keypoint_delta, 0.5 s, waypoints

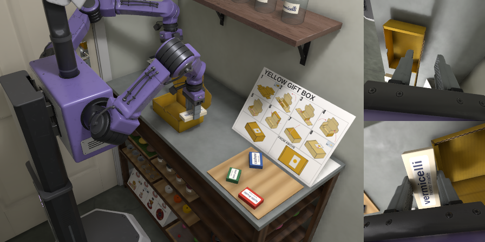R 51 871 1154, 0 100 -1, -52 1 86, 44. L -35 758 1429, 9 97 -21, 80 6 60, 40. Base. Camera 980, 0 62 78, 100 -1 0

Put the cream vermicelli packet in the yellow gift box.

R408514650504500510499500496 L500500500 B500500500
